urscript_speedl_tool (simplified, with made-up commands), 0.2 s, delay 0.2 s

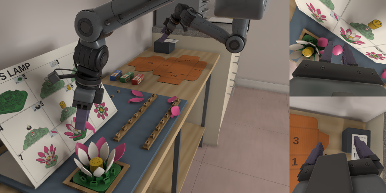R 113 379 1567, -48 79 39, 20 -33 92, 94. L -184 397 609, -24 97 0, 0 0 100, 31. Base. Camera 512, 0 46 89, 100 0 0

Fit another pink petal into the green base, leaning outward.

right: speedl(in_tool([0.000, 0.000, 0.000, 0.00, 0.00, 0.00]), a=5)
right: rq_move(0)
left: speedl(in_tool([0.066, -0.171, 0.044, -0.02, -0.01, -0.01]), a=5)
left: rq_move(177)
set_base([0.000, 0.000, 0.00])
